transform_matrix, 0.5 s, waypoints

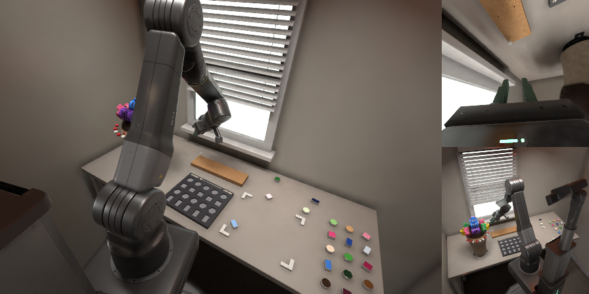R 600 32 173, 42 52 -74, -80 59 -5, 28. Base. Camera -204 -259 672, 81 18 -56, 26 -96 6
matrix: -0.417 -0.803 0.425 0.600 -0.618 0.594 0.516 0.032 -0.666 -0.047 -0.744 0.173; gripper: 0.028
base: 0.000 0.000 0.000

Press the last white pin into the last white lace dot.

matrix: -0.441 -0.764 0.471 0.612 -0.522 0.646 0.557 0.022 -0.730 0.000 -0.684 0.078
